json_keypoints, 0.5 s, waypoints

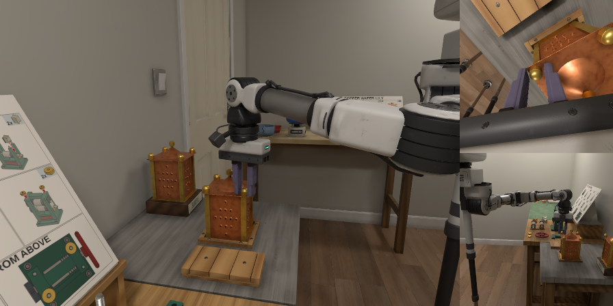R 691 135 942, 0 0 -100, 95 -30 0, 24. Base. Camera 557 794 1188, 24 -94 -23, -97 -24 -2
{"arm": {"points": [691.6, 134.7, 1061.6, 670.6, 141.1, 941.6, 712.2, 128.2, 941.6]}, "base": [0.0, 0.0, 0.000]}

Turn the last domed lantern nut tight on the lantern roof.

{"arm": {"points": [691.5, 135.0, 1062.3, 677.8, 118.0, 942.4, 705.1, 151.8, 942.3]}, "base": [-0.3, -0.1, 0.000]}
